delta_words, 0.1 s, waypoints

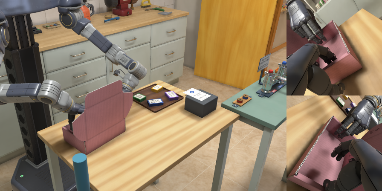R -241 672 948, 6 100 -6, 67 0 74, 54, tips 15 13 124, 24 83 125, 6 82 125, -10 40 66, -21 39 60. L -136 699 1080, -14 98 -16, 65 21 73, 47, tips 16 -16 124, 24 -77 125, 6 -78 125, -10 -40 71, -21 -38 59. Base. Camera 741, 0 48 88, 100 -1 0

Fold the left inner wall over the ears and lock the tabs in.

R down 3 open 3t501498500i500501500m500500500r500500500l500500500 L right 1 down 2 tipaway 0 open 1t500501500i500500500m499501500r500500500l500500500 B500500500
